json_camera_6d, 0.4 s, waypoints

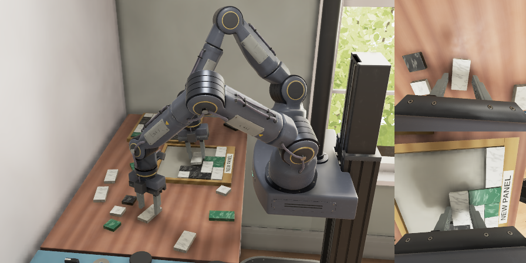R -1 89 1665, 14 89 43, 98 -7 -18, 39. L -152 240 1396, 2 90 44, 85 22 -48, 52. Base. Camera 864, -2 -90 -44
{"right": {"position": [-0.001, 0.089, 1.665], "rotation": [0.135, -0.444, 0.886, 0.981, -0.067, -0.183], "gripper": 0.039}, "left": {"position": [-0.152, 0.240, 1.396], "rotation": [0.530, -0.385, 0.755, 0.848, 0.220, -0.483], "gripper": 0.052}, "base": [0.000, 0.000, 0.000]}

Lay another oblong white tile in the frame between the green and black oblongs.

{"right": {"position": [0.001, 0.102, 1.669], "rotation": [0.134, -0.450, 0.883, 0.981, -0.069, -0.184], "gripper": 0.054}, "left": {"position": [-0.151, 0.251, 1.401], "rotation": [0.538, -0.385, 0.750, 0.843, 0.223, -0.490], "gripper": 0.031}, "base": [0.000, 0.000, 0.000]}
